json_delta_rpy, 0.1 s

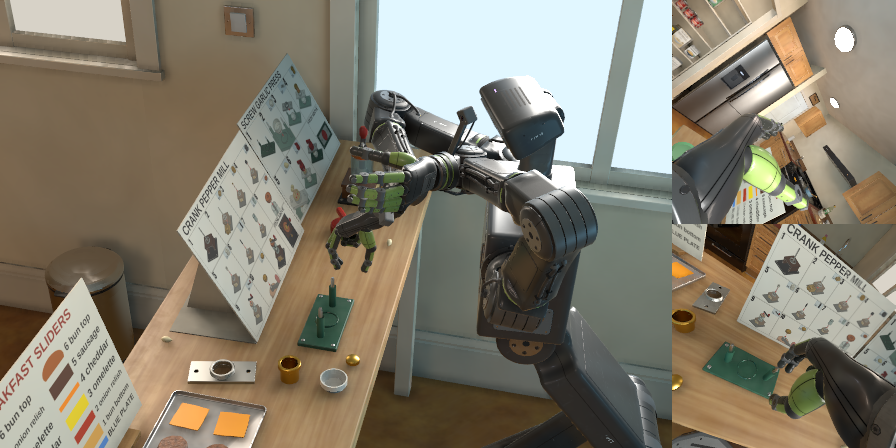R 365 -29 130, 2 10 -99, 99 -14 0, 41, tips 15 19 125, 24 75 126, 7 75 125, -10 40 66, -21 39 59. L 321 253 536, 98 12 17, 13 -99 -9, 96, tips 15 12 123, 21 -106 124, 4 -106 125, -13 -107 122, -28 -104 102. Base. Camera 156 1522 1291, 13 -82 -56, -99 -16 1

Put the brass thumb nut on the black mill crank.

{"right": {"position": {"x": -7.0, "y": 25.3, "z": -10.7}, "rotation": {"roll": -0.8, "pitch": -0.1, "yaw": 3.9}, "grip": 0.42}}
